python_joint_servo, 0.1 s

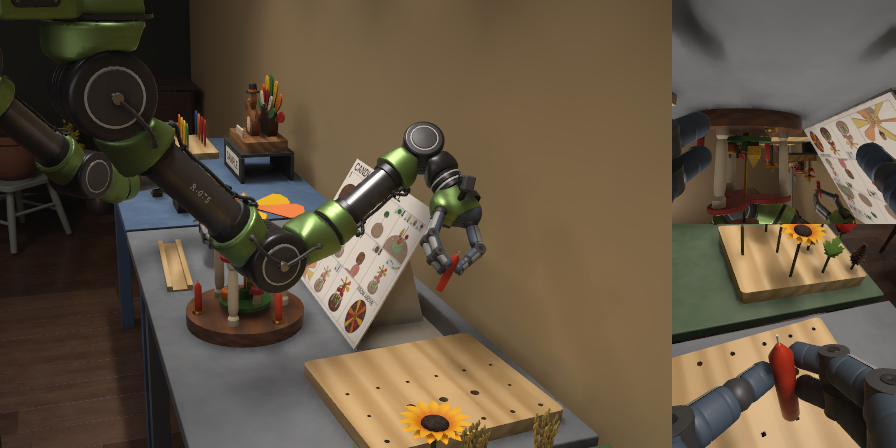R joints 16 36 86 127 103 -16, 518 -522 234, -69 -42 -59, -65 71 25, 8, tips 0 -13 145, 12 11 147, -12 13 146. L joints 15 41 43 71 -83 151, 661 166 71, -33 -79 -51, 90 -43 9, 90, tips 0 54 145, 12 -53 146, -12 -53 146. Torso joints 555. Base. Camera -493 -1123 685, 73 61 -32, 65 -76 3
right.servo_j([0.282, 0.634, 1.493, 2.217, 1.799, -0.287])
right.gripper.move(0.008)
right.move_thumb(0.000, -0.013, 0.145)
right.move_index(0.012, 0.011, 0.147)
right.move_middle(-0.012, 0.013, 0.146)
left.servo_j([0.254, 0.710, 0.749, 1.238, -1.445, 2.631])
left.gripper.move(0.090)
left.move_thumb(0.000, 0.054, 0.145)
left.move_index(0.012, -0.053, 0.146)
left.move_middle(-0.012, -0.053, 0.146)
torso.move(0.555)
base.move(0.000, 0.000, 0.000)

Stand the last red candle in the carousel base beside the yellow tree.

right.servo_j([0.225, 0.757, 1.415, 2.272, 1.870, -0.278])
right.gripper.move(0.000)
right.move_thumb(0.000, -0.002, 0.140)
right.move_index(0.012, 0.000, 0.143)
right.move_middle(-0.012, 0.004, 0.143)
left.move_thumb(0.000, 0.055, 0.145)
